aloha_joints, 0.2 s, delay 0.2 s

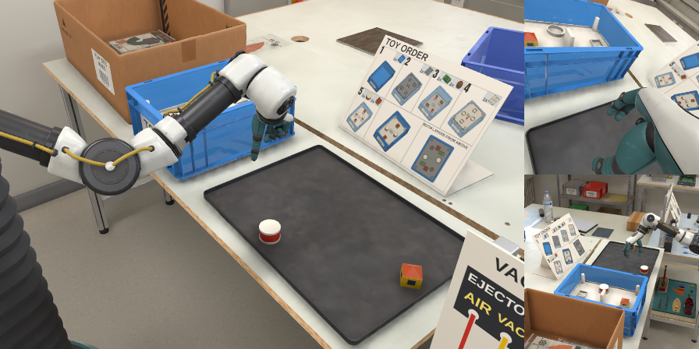R joints 39 47 69 69 -87 -26, 524 -496 172, -6 21 -98, 94 33 2, 63, tips 15 8 125, 24 85 126, 6 85 125, -10 40 66, -21 39 59. Torso joints 452. Base. Camera -231 -1023 746, 67 46 -58, 56 -83 -1
[0.682, 0.828, 1.208, 1.197, -1.518, -0.461, 0.65, 0.015, 0.008, 0.125, 0.024, 0.085, 0.126, 0.006, 0.085, 0.125, -0.010, 0.040, 0.066, -0.021, 0.039, 0.059, 0.452, 0.000, 0.000, 0.000]

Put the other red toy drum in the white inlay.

[0.470, 1.010, 1.114, 1.459, -1.370, -0.577, 0.65, 0.015, 0.007, 0.125, 0.024, 0.086, 0.126, 0.006, 0.086, 0.125, -0.010, 0.040, 0.066, -0.022, 0.039, 0.059, 0.452, 0.000, 0.000, 0.000]
